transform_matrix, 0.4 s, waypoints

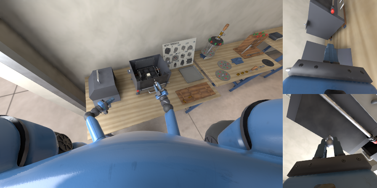R 543 -166 227, 97 25 0, -18 69 -71, 25. L 468 228 151, 72 -65 -24, -34 -3 -94, 0. Base. Camera 95 -4 905, 48 -3 -88, -6 -100 0
right matrix: 0.177 -0.175 0.969 0.543 -0.685 0.685 0.249 -0.166 -0.707 -0.707 0.001 0.227; gripper: 0.025
left matrix: -0.602 -0.341 0.722 0.468 -0.761 -0.029 -0.648 0.228 0.242 -0.940 -0.242 0.151; gripper: 0.000
base: 0.000 0.000 0.000

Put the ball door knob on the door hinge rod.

right matrix: 0.180 -0.178 0.968 0.553 -0.684 0.685 0.253 -0.163 -0.707 -0.707 0.002 0.227; gripper: 0.000
